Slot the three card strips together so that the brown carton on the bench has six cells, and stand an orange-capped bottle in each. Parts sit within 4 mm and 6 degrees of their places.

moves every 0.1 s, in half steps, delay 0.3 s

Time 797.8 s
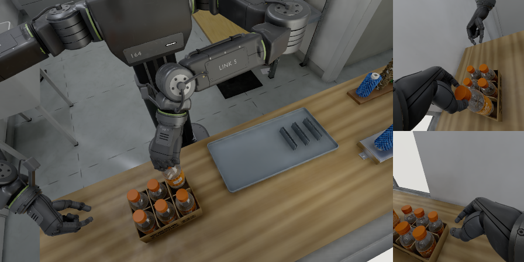C556 R423631285559576525539500408006t513526604i513552605m505537562r492534556l482533550e344581354 L471620313500600501534499594015t513480604i513441605m506463555r491465548l482466544e545577375

L502502502498500502500
L504506504496500502500
L506510504496500502500
L506512504t502493499
L504512504
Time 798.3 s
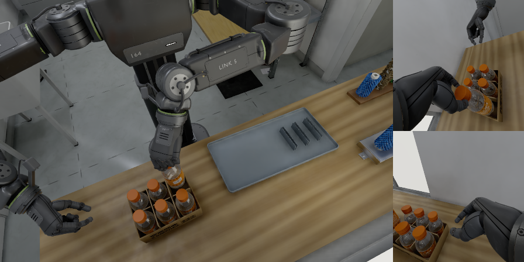C556 R422631285559576525539500408006t513526604i513552605m505537562r492534556l482533550e344581354 L471620313500600500534500594015t513480604i513441605m506463555r491465548l482466544e545577375

L502512504
L500512504
L500512504
L500512502498500500500
L502510502
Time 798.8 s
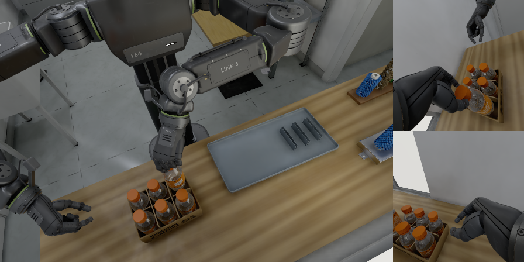C556 R423631285559576525539500408006t513526604i513552605m505537562r492534556l482533550e344581354 L472623313499600498534502594015t514480604i513441605m506463555r491465548l482466544e546579375

hold
L502502504t499494499
hold
hold
hold
